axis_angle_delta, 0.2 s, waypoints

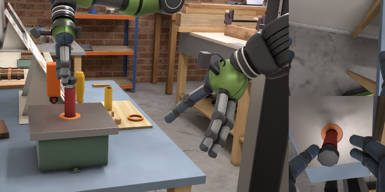R 674 -207 228, 0 0 -100, -41 -91 0, 46, tips 0 -36 146, 12 27 147, -12 28 146. L 647 245 220, 59 -17 -79, -27 -96 1, 126, tips 0 75 145, 12 -74 147, -12 -74 147. Base. Camera 1112 681 466, -61 -74 -28, -78 62 5

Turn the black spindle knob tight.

right position: 1.8 3.5 -0.1; rotation: -0.22 0.11 0.97 0.8; gripper: 3.8; thumb: 0.0 0.8 -0.1; index: 0.0 0.0 0.0; middle: 0.0 0.0 0.0
left position: 0.1 -0.2 0.0; rotation: 0.94 -0.29 -0.16 0.2
base: 0.0 0.0 -0.1
